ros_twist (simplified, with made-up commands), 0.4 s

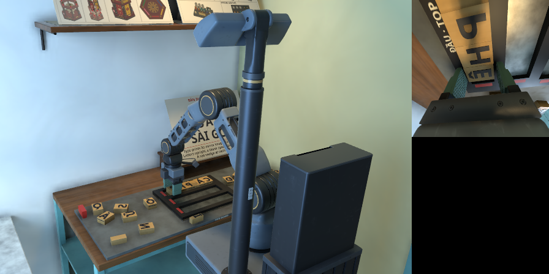R 522 70 44, 0 0 -100, -100 -7 0, 60. Base. Camera -711 695 790, 79 -50 -35, -52 -85 4

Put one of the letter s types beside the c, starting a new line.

twist: {linear: {x: 0.000, y: 0.008, z: 0.047}, angular: {x: 0.00, y: 0.00, z: 0.02}}
gripper: {position: 0.060}
cmd_vel: {linear: {x: 0.000, y: 0.000}, angular: {z: 0.000}}
